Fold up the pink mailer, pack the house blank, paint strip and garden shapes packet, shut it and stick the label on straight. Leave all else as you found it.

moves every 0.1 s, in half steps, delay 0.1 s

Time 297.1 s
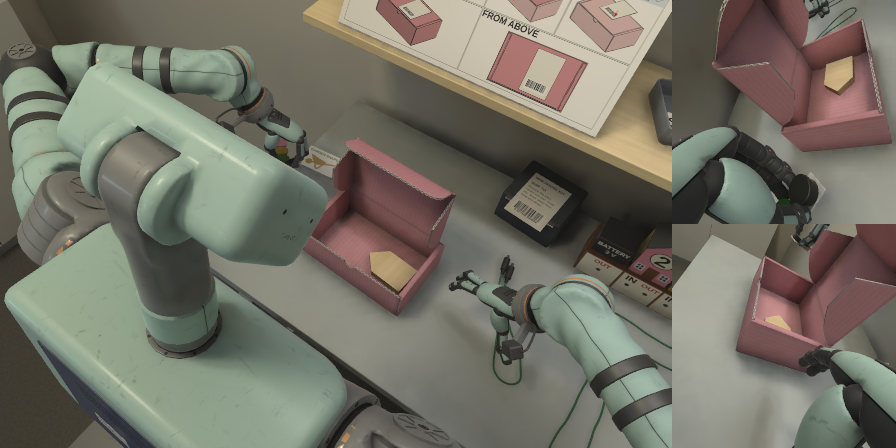C557 R554692328487598484459510591081t513469589i518610590m503610591e587638244 L473683398489599487401490502012t512475604i518449605m504450604e382632400

L489486397490530500500
L514490403493522500500
L543492409497512500500
L558492413
L565494420500502497500
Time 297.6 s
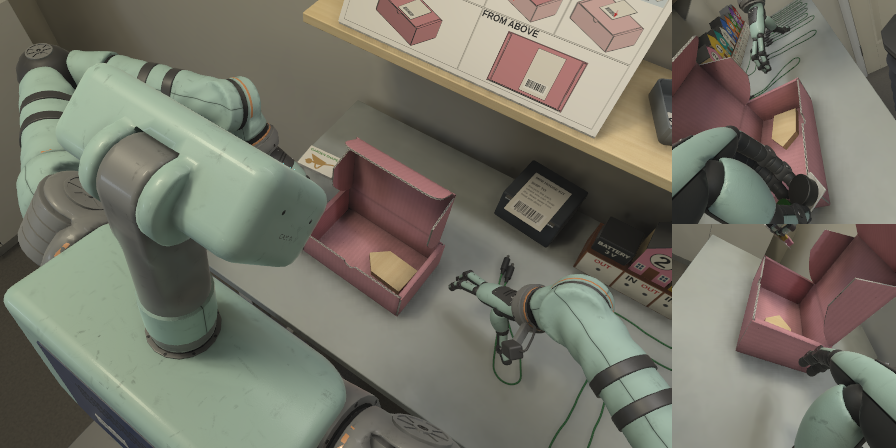C557 R554692328487598484459510591081t513469589i518610590m503610591e587638244 L480681372487598485402490519012t512475604i518449605m504450604e393636405

L574496439507506492500
L579500462511508487500
L575508497514504485500
L565520524517500485500
L544538533513496488500
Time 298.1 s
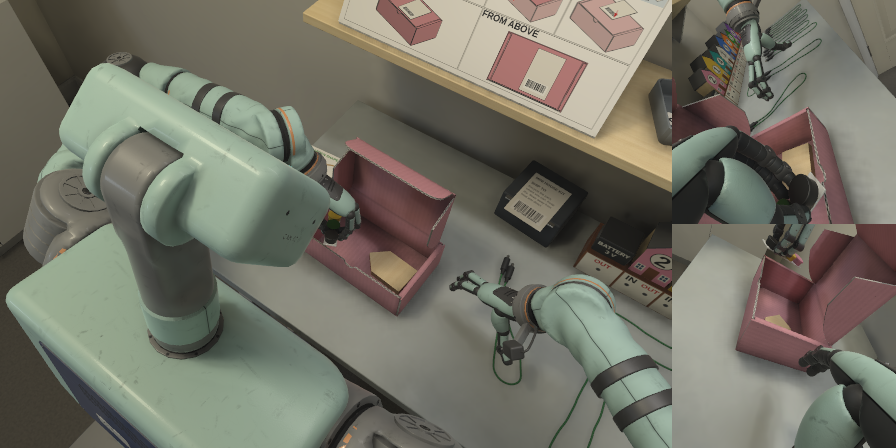C557 R554692328487598484459510591081t513469589i518610590m503610591e587638244 L501684367496600496403497522012t512475604i518449605m504450604e415644409

L523556528509494491500
L506568518505494494500
L496572508503494498500
L495566504502496499500
L498554501
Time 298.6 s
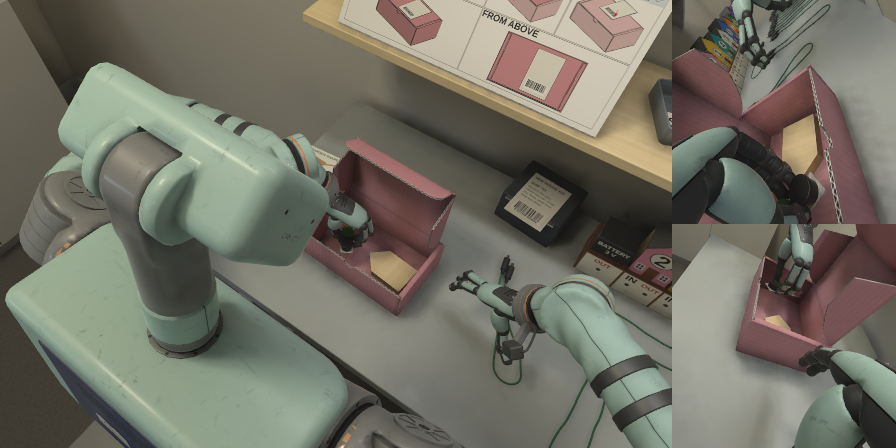C557 R554692328487598484459510591081t513469589i518610590m503610591e587638244 L504702371499600500402499517012t512475604i518449605m504450604e414658405

L497540500
L497526500
L497514500
L497506500t501492498i500506498m500502499
Lt501497500i500502500m500501500
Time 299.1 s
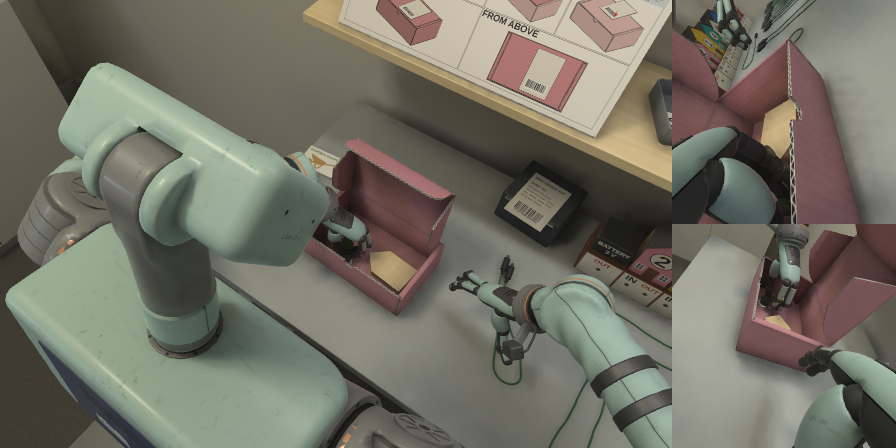C557 R554692328487598484459510591081t513469589i518610590m503610591e587638244 L504709371500600500402500517012t512475604i518448605m504450604e413662403

L499496498t500501500i500499500m500499500
Lt500501500i500499500m500498500
Lt500502500i500498500m500497500
Lt500502500i500498500m500497500
Lt500506500i500494500m500493501
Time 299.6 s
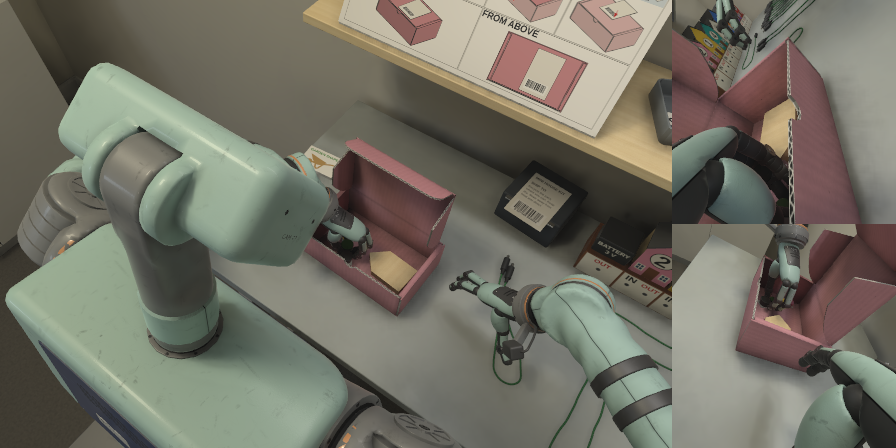C557 R554692328487598484459510591081t513469589i518610590m503610591e587638244 L504709371500600500402500517018t512477605i518446606m504448604e413662403

Lt500508500i500492500m500491501
Lt501505500m500492501
Lm500495500
L497496500
hold
hold
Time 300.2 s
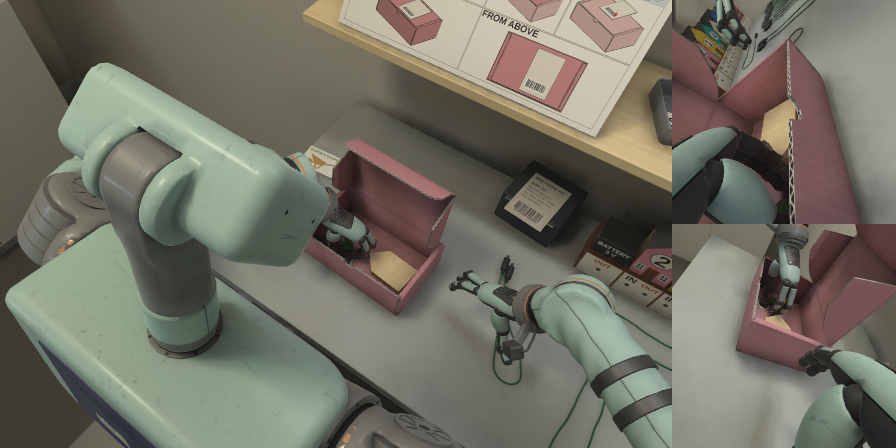C557 R554692328487598484459510591081t513469589i518610590m503610591e587638244 L504709371500600500402500517033t513484605i518438606m504438605e413662403

L497498500
hold
L496474498500498500500
L496432498500494500500
L495408496497492502500t500505500i500495500m500496500
L492408496490490507500t500510500i500490500m500490500
L476424501485492513500t500515500i500485500m500485500
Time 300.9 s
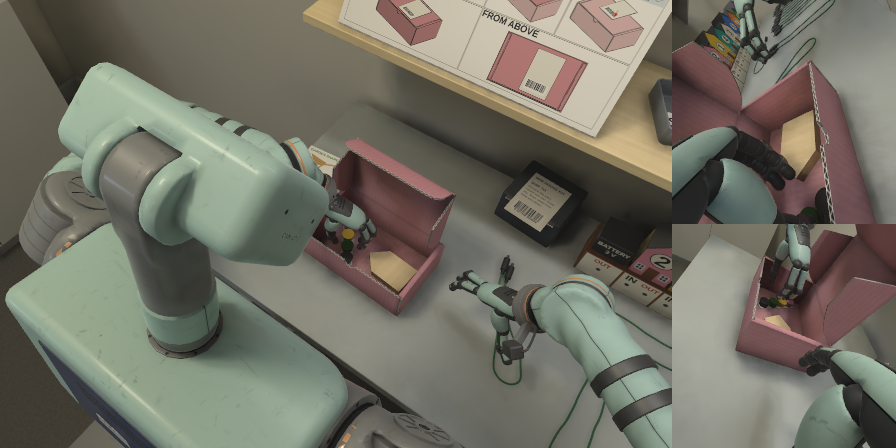C557 R554692328487598484459510591081t513469589i518610590m503610591e587638244 L503695371499600498401499512037t513486605i518435606m504436605e415651407

L450450507480498517500t500515500i500485500m500485500e467454509
L430472516481504514500t500511500
L416486531487508509500
L410492546494508505500m500498500
L411496555497508502500
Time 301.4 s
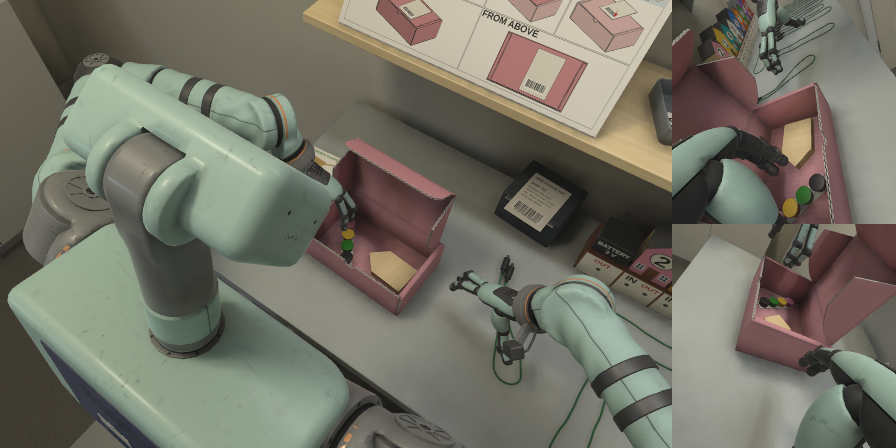C557 R554692328487598484459510591081t513469589i518610590m503610591e587638244 L487685375488598484402490514071t513503605i518419606m504419605e396640406

L429500569500500500500
L457506583503488500500
L477508594503478500500
L490506599506472501500
L499510587508466501500
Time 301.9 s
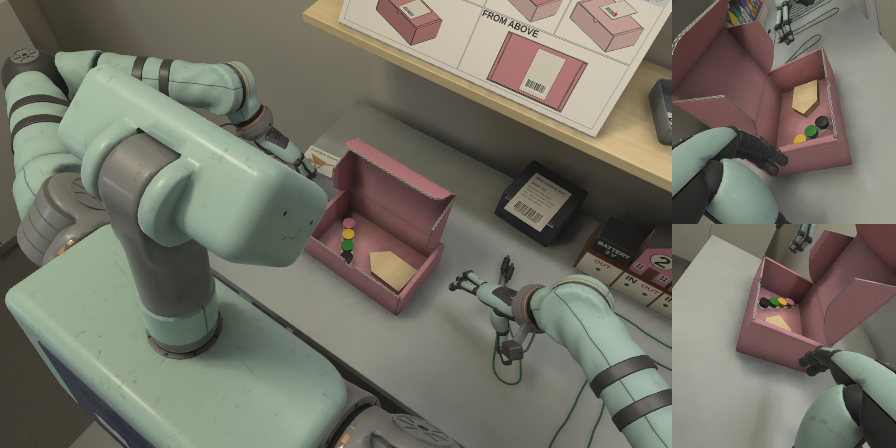C557 R554692328487598484459510591081t513469589i518610590m503610591e587638244 L473686397490598484401490505072t513503605i518419606m504419605e382634400

L507518564510458500500
L511522542510452497500
L514524529512448499500
L517526523510446500500
L520526520512446499500
